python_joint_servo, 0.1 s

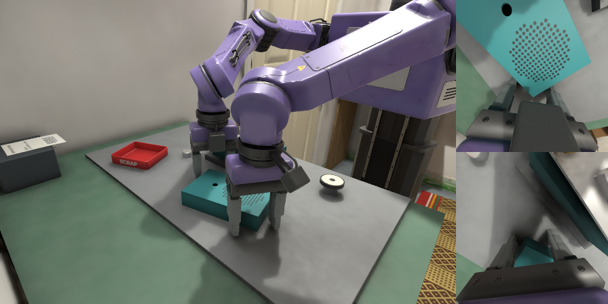R joints 99 -2 56 48 -34 -85 -6, 622 -15 26, -1 0 -100, -96 30 1, 62. L joints 108 13 41 61 -28 -75 -56, 637 163 27, 0 1 -100, -96 29 0, 62. Torso joints 723. Base. Camera 866 448 325, -47 -78 -42, -86 51 2
right.servo_j([1.724, -0.032, 0.980, 0.833, -0.602, -1.491, -0.107])
right.gripper.move(0.062)
left.servo_j([1.890, 0.234, 0.714, 1.060, -0.492, -1.316, -0.983])
left.gripper.move(0.062)
torso.move(0.723)
base.move(0.000, 0.000, 0.000)

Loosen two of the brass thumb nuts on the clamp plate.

right.servo_j([1.789, 0.007, 1.034, 0.889, -0.586, -1.567, -0.016])
left.servo_j([1.973, 0.254, 0.733, 1.119, -0.465, -1.377, -0.976])
